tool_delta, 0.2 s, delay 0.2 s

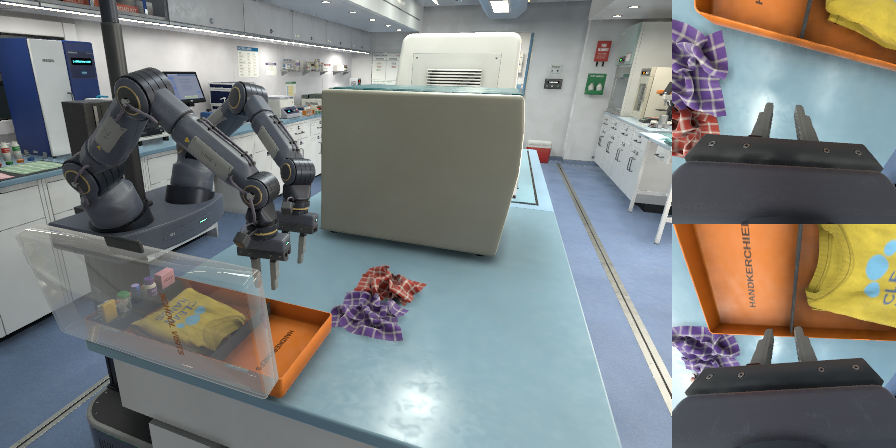R -153 463 866, 1 100 3, -97 1 25, 30. L -105 462 1004, -6 99 -15, -97 -2 25, 30. Base. Camera 579, 1 34 94, 100 -2 0

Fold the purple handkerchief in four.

R500500500 L500500500 B516509500
